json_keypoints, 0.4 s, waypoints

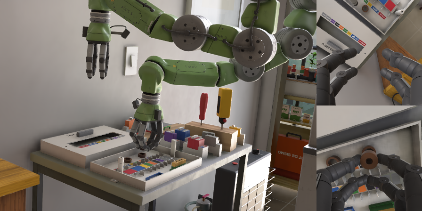R 434 160 887, 3 -1 -100, -26 -97 0, 18, tips 18 -17 146, 18 17 146, -18 2 140, -18 -7 143. L 525 309 1127, 0 0 -100, -60 80 0, 39, tips 18 27 146, 18 -28 147, -18 -28 147, -18 28 147. Base. Camera -369 1241 1313, 57 -80 -21, -80 -59 8
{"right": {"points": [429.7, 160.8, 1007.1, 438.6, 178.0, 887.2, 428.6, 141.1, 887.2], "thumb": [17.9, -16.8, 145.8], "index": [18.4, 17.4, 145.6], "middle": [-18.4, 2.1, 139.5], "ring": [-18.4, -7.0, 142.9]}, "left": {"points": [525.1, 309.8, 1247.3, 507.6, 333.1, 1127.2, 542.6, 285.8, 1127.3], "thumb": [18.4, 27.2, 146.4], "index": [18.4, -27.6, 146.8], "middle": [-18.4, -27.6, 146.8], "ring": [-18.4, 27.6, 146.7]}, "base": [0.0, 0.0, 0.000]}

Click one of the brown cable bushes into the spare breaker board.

{"right": {"points": [428.9, 156.6, 1004.0, 437.1, 170.5, 884.5, 431.1, 148.1, 883.8], "thumb": [18.9, 9.2, 132.8], "index": [17.4, -18.6, 125.6], "middle": [-18.4, -16.9, 128.2], "ring": [-18.4, 19.0, 126.9]}, "left": {"points": [526.0, 310.4, 1246.5, 508.6, 333.4, 1126.4, 543.4, 286.6, 1126.5], "thumb": [18.4, 26.3, 145.8], "index": [18.4, -27.3, 146.1], "middle": [-18.4, -27.3, 146.1], "ring": [-18.4, 27.4, 146.1]}, "base": [-0.2, -0.1, 0.000]}
